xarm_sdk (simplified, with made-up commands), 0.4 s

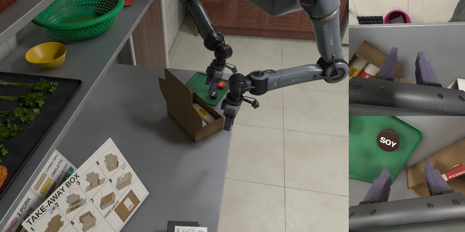R 201 -154 105, 29 -8 -95, 27 96 0, 65. L 290 191 163, 14 2 -99, 72 68 11, 36. Base. Camera 863 1068 1155, -26 -70 -67, -92 39 -5
right.set_servo_cartesian([201.2, -153.6, 105.0, 179.9, 17.6, 164.1])
right.set_gripper_position(584)
left.set_servo_cartesian([290.4, 191.3, 162.8, 173.6, 4.7, 132.8])
left.set_gripper_position(327)
base.move(0.0, 0.0, 0.0)

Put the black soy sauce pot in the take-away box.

right.set_servo_cartesian([165.8, -173.9, 85.6, 179.8, 17.7, 159.1])
left.set_servo_cartesian([290.6, 191.4, 162.9, 173.5, 4.7, 132.8])
base.move(0.0, -0.1, 0.0)
